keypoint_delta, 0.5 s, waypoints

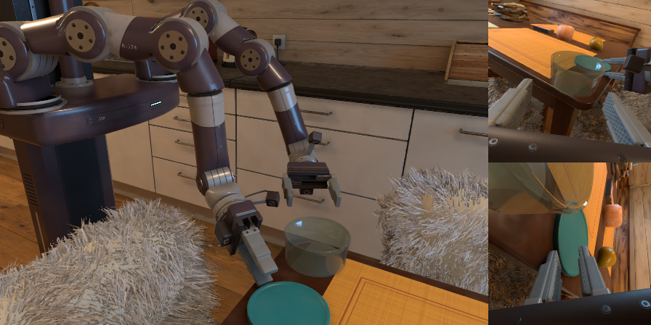R 36 410 515, 43 40 -81, 18 -91 -36, 26. L 153 379 725, 0 14 -99, -100 -1 0, 94. Camera 1197, 0 37 93, 100 0 0

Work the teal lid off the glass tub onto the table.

R487458524494531513506470489 L500500500
